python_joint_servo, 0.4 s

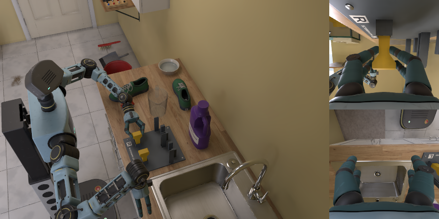R joints -54 78 79 113 93 -116 -77, 325 -480 1118, 0 0 -100, 0 100 0, 112, tips 19 -66 131, 19 66 131, -19 66 131, -19 -66 131. L joints 66 43 -88 106 -56 28 29, 426 -60 992, 0 -91 -41, 100 1 -1, 15, tips 19 16 130, 19 -16 131, -19 -30 131, -19 30 131. Torso joints 739. Base. Camera 209 -1060 2325, 24 63 -74, 94 -35 1
right.servo_j([-0.938, 1.365, 1.386, 1.970, 1.630, -2.021, -1.352])
right.gripper.move(0.112)
right.move_thumb(0.019, -0.066, 0.131)
right.move_index(0.019, 0.066, 0.131)
right.move_middle(-0.019, 0.066, 0.131)
right.move_ring(-0.019, -0.066, 0.131)
left.servo_j([1.153, 0.746, -1.537, 1.853, -0.985, 0.493, 0.502])
left.gripper.move(0.015)
left.move_thumb(0.019, 0.016, 0.130)
left.move_index(0.019, -0.016, 0.131)
left.move_middle(-0.019, -0.030, 0.131)
left.move_ring(-0.019, 0.030, 0.131)
torso.move(0.739)
base.move(0.000, 0.000, 0.000)

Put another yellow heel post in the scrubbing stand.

left.gripper.move(0.038)
left.move_thumb(0.019, 0.030, 0.131)
left.move_index(0.019, -0.031, 0.132)
left.move_middle(-0.019, -0.040, 0.131)
left.move_ring(-0.019, 0.039, 0.131)
